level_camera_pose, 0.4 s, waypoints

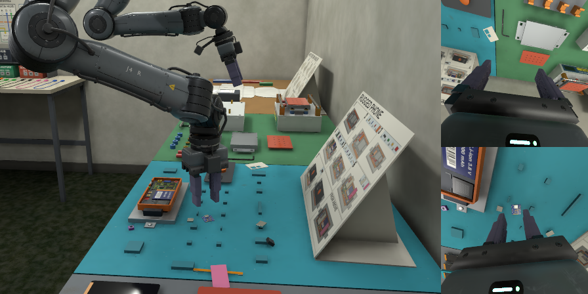R -32 403 855, 1 100 0, 88 -1 48, 36. L 57 201 1327, 34 94 -2, 7 0 100, 94. Base. Camera 458, 0 31 95, 100 -1 0
R492601464501600500588499548036 L514550582534594498507500600094 B500500500

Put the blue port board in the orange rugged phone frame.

R493601464500600500593500536036 L514550582534594497507500600094
